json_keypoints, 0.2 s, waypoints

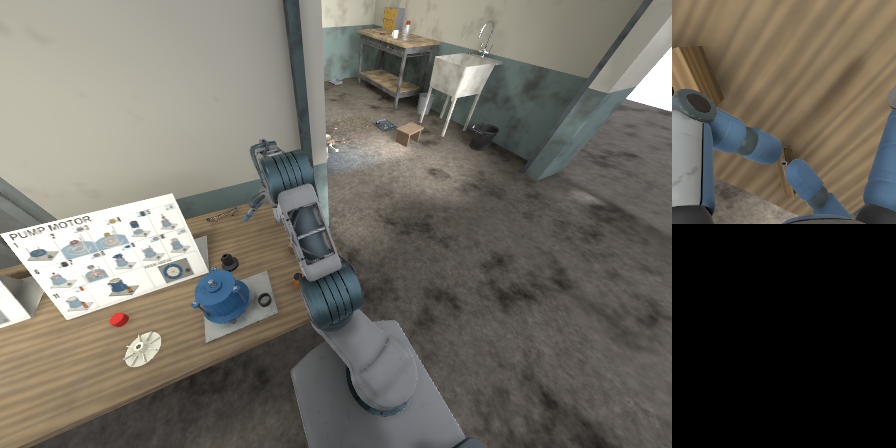R 680 92 92, 0 0 -100, 99 -16 0, 12, tips 0 -15 127, 124 0 138, 0 15 128, -124 0 138. Base. Camera 13 132 734, 62 -27 -74, -39 -92 0
{"arm": {"points": [680.6, 92.0, 211.5, 664.4, 94.7, 91.6, 695.7, 89.6, 91.4], "thumb": [0.0, -15.3, 127.3], "index": [124.2, 0.0, 137.8], "middle": [0.0, 15.3, 127.6], "ring": [-124.3, 0.0, 137.8]}, "base": [0.0, 0.0, 0.000]}

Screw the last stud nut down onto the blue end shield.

{"arm": {"points": [709.4, 44.9, 190.4, 694.1, 42.4, 70.3, 725.6, 46.8, 70.4], "thumb": [0.0, -14.6, 126.7], "index": [124.9, 0.0, 138.0], "middle": [0.0, 15.3, 127.7], "ring": [-124.8, 0.0, 137.3]}}
